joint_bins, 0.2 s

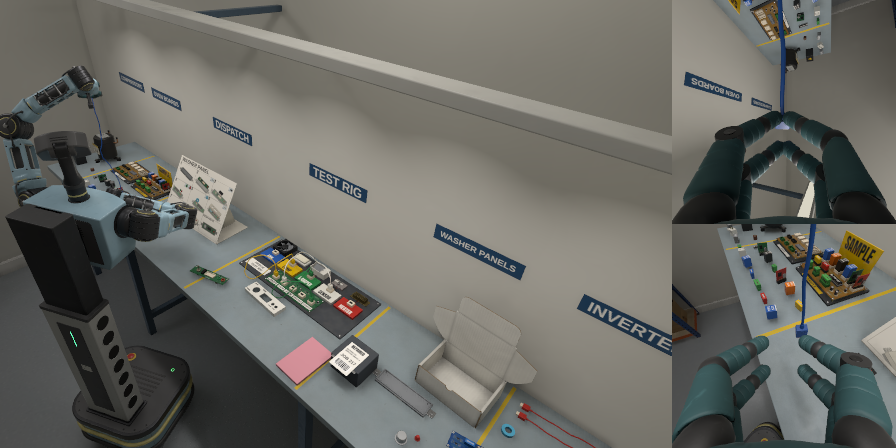R joints 64 1 -85 109 20 -77 153, 400 199 132, 59 53 -61, 67 -75 0, 30, tips 18 -23 131, 19 23 131, -19 23 131, -19 -23 131. L joints 160 27 -112 77 83 -106 -23, 484 275 621, 64 58 -50, -67 74 0, 0, tips 18 7 132, 19 -10 132, -19 -5 130, -19 4 130. Torso joints 706. Base. Camera -917 -1193 1219, 80 21 -57, 29 -96 5

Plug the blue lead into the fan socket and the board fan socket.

128 128 128 128 128 128 128 68 128 128 128 128 128 128 128 128 128 128 128 128 128 128 128 128 128 128 128 0 128 128 128 128 128 128 128 128 128 128 128 128 128 128 128 128
